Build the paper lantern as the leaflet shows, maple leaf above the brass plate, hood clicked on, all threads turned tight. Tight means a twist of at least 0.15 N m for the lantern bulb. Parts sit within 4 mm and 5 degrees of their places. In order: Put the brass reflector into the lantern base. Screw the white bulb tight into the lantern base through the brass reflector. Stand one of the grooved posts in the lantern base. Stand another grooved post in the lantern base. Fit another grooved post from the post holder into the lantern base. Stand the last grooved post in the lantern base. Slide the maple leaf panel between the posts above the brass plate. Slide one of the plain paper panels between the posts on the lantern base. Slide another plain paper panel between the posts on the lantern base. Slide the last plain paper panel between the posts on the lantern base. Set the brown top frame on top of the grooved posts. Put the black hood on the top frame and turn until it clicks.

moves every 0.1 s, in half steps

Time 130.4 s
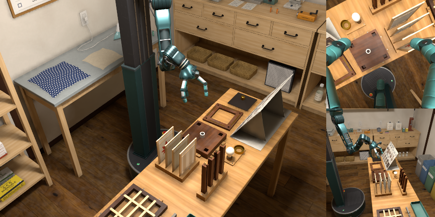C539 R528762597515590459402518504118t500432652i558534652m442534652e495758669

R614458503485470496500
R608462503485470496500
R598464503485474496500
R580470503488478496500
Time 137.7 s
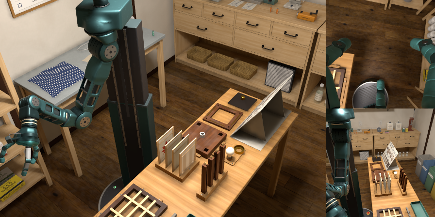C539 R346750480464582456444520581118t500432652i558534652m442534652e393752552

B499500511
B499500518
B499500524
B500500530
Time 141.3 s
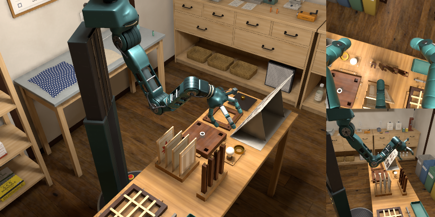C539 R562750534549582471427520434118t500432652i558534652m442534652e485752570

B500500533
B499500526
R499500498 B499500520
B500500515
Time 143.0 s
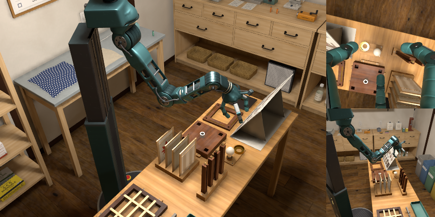C539 R578768562527595484418515445084t500446652i542524652m458524652e496751584

R544582569521522526500t500507500i496498500m504498500
R541578561518520525500t500506500i499500500m501500500
R536574554518518523500t500508499i487493498m513493498
R529564540514514518500t500502500i498499500m502499500
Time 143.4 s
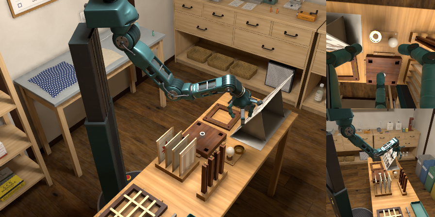C539 R585784574508599494409505458075t500453652i539522652m461522652e505745588

R518554525509508512500t500503500i497498500m503498500
R509538512506504504500t500502501i504502501m496502501
R503522501t500502500
R499510498
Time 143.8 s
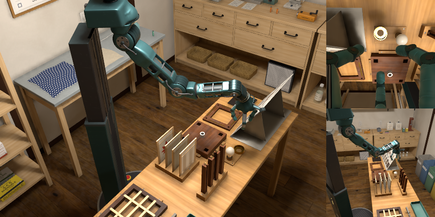C539 R588795579500600500407500464067t500457653i536521652m464521652e508743589

R499504498500500500500
hold
hold
hold
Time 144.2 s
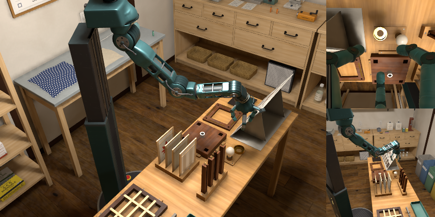C539 R588795579500600500407500464068t500457652i536521653m464521653e508743589

R498508501e498510501
R498520501e498522501
R500534500e498536501
R502546499e500544500
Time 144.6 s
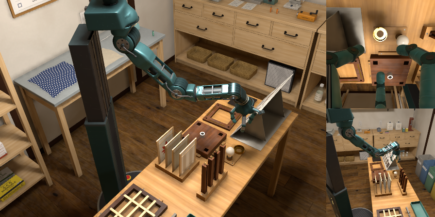C539 R588799579500600500407500464068t500457652i536521653m464521653e508747589

R500556500e498546501
R500550500e498544501
R500546500e500542500
R500540500e500542500
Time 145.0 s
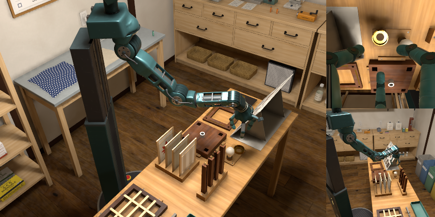C539 R588810579500600500407500464068t500457652i536521653m464521653e508756589

R500538500e500542500
R500542500e500544500
R500544500e500544500
R500542500e500544500
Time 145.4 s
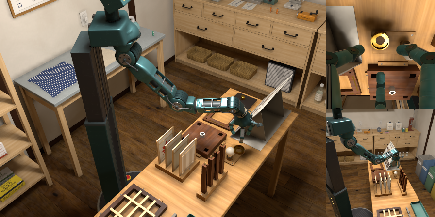C539 R588818579500600500407500464068t500457652i536521653m464521653e508766589

R500534500e500542500
R500524500e500538500
R500512500
hold
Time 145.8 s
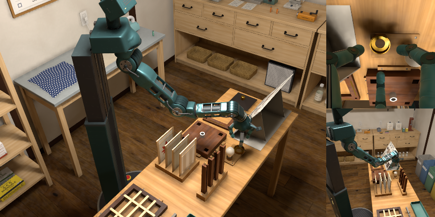C539 R588825579500600500407500464068t500457652i536521653m464521653e508773589

hold
hold
hold
R501524502
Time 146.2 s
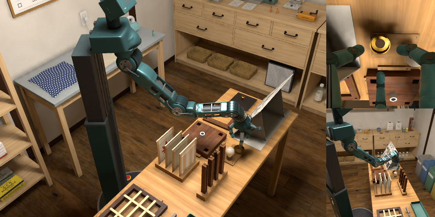C539 R588825579500600500407500464068t500457652i536521653m464521653e508773589

R499546503
R499562503
R501564502
R500556500
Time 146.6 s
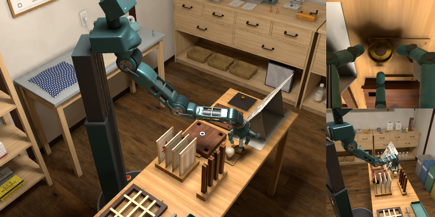C539 R588838579499600500407500464068t500457652i536521653m464521653e508773589

R500544500
R500532500
R500522500
hold
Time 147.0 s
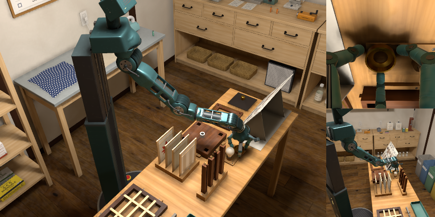C539 R588844579500600500407500464068t500457652i536521652m463521653e509771589

R500504500
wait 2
Rt500502500i498499500m502499500
Rt500505500i496498500m504497500
hold
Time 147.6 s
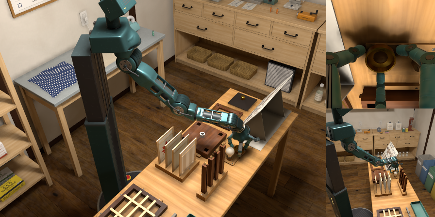C539 R588844579500600500407500464064t500460652i535520652m464520652e510771589

Rt500505500i496498500
Rt500505500i496498500m504497500
Ri496498500m504497500
Rt500505500i496498500m504497500
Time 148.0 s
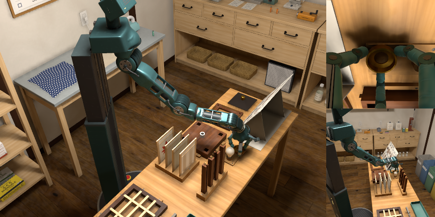C539 R588844579500600500407500464057t500465652i532519652m468519653e510771589

Rt500499500i496498500m504497500
Rt500503499i496498499m504498499
Rt500508497i488493496m512493496
Rt500515495i482489493m518489493
Rt500516495i480489492m520489492
R498498501i481489493m519489493
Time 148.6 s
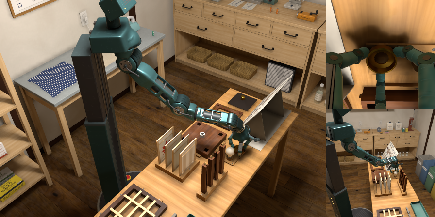C539 R588844579500600500407500464052t500468652i531518652m470518652e510771589

R500476500t500514496
R505448496500498500500
R504418488500496500500
R493404483498496501500
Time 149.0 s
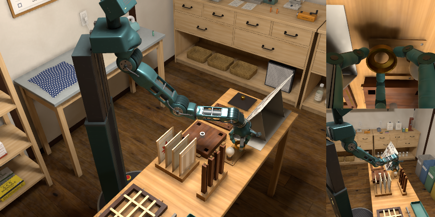C539 R589832578500600500408500462052t500468652i531518652m470518652e508772588

R466410496496496501500
R436426517494496502500
R410454540491494506500
R396480558491490506500
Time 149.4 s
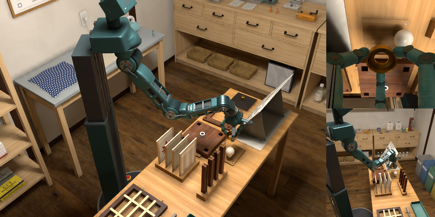C539 R574818582499600495409497458052t500468652i531518652m470518652e499780591

R391500567495488504500
R390510565501486504500
R393520561505484502500
R400526557507484502500
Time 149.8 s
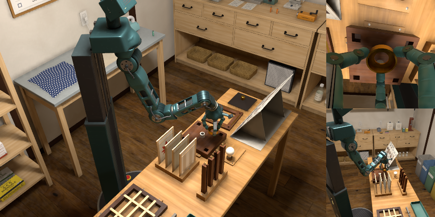C539 R551821596500600495414497449052t500468652i531518652m470518652e480791598

R418532547509484501500
R439534535509486501500
R465532520506492500500
R488528507
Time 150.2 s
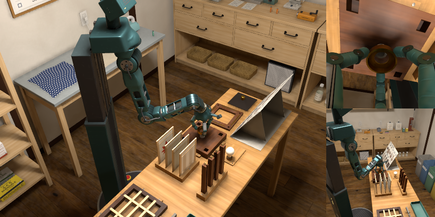C539 R540827602501600500418500442052t500468652i531518652m470518652e465795601

R498518501
R500506500501500502500
R500500500
hold
hold
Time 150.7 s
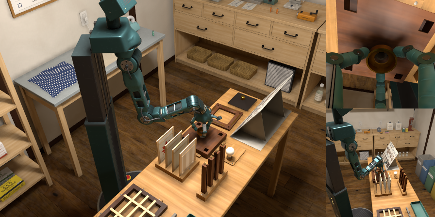C539 R540829602500600500419500442052t500468652i531518652m470518652e465795601

R502502499
R502506499499498498500
R502508499
R500508500
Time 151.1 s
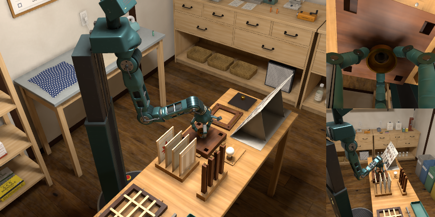C539 R540830602501600500419500441052t500468652i531518652m470518652e464795601

R500506500
R500506500
R500510500
R500516500
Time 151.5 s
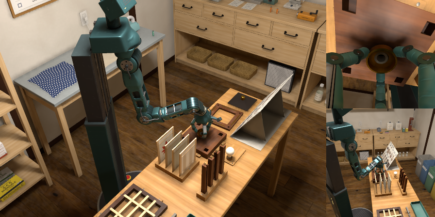C539 R540832602501600500419500441052t500468652i531518652m470518652e464795602

R500514500
hold
hold
R500506500
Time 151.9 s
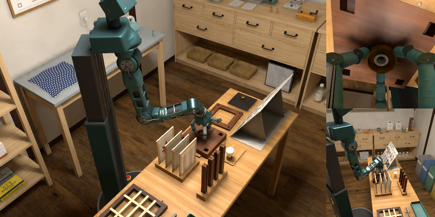C539 R540833602501600500419500441052t500468652i531518652m470518652e463795602

R500514500
R500516500
R500512500
hold
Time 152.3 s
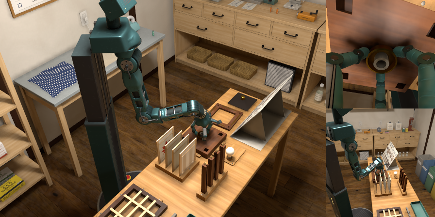C539 R540836602501600500419500441052t500468652i531518652m470518652e462795602

R498502501
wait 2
Rt500507497i490494497m510495497
Rt500501500i499500500m500500501
Rt500499500i501500500m499500500
R500502500t500499500i501501500m499501500
Rt500498500i501501500m498501500
Rt500497500i502501500m497502500
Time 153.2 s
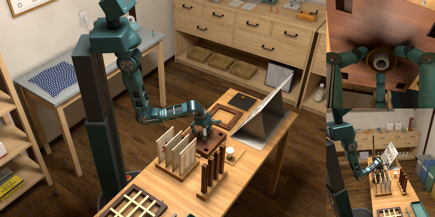C539 R540836602501600500419500441057t500465652i533519652m468518652e462795602

Rt500492500i506504500m493504500
Ri508504500m492505500
Ri508505500m492505501
Rm493504501
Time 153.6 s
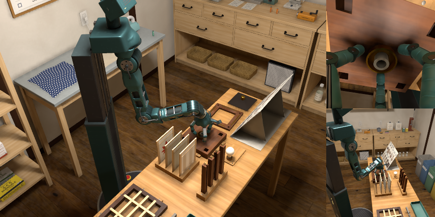C539 R540836602501600500419500441072t500457652i540523652m462522652e462795602

Ri504502501
Ri499499500m495503501
Ri496498500
hold
Rm497502501
R500498500
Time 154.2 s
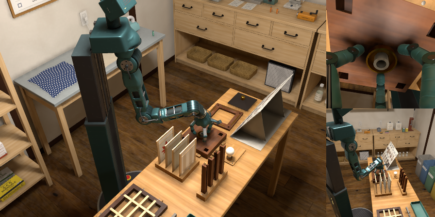C539 R540836602500600500419500441072t500457652i538522652m460523652e462795602

R500488500e498486501
R500472500m499500500e498470501
R500458500m504498500e500460500
R500448500e502458499
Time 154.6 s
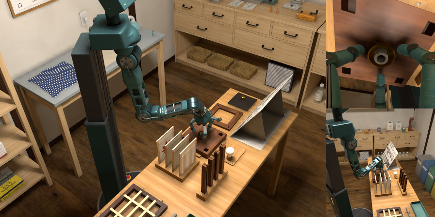C539 R540831602501600500419500441073t500457652i538522652m458524653e462790602

R500448500m504498499e502458499
R500456500e502458499
R500462500e500458500
R500460500e500458500
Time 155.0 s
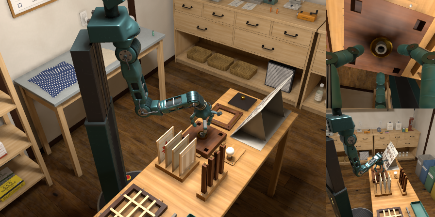C539 R540822602501600500419500441070t500457652i538522652m462522652e463781602

R500460500e500458500
R500458500e500458500
R500460500e500458500
R500462500e500458500
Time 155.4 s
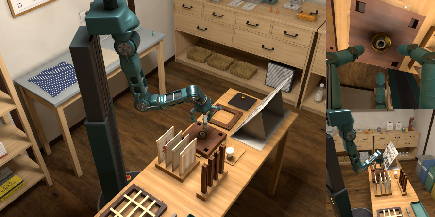C539 R540812602501600500419500441070t500457652i538522652m462522652e463772602

R500470500e498458501
R500484500e498472501
hold
hold
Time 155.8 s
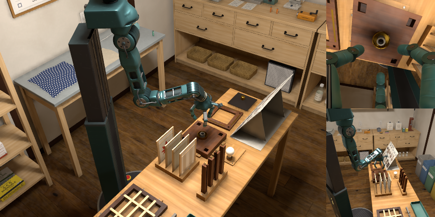C539 R540808602501600500419500441070t500457652i538522652m462522652e462766602

hold
hold
R509498490496486500500t500503500i497499500m502499500
R520498479488470498500i497498500m503498500
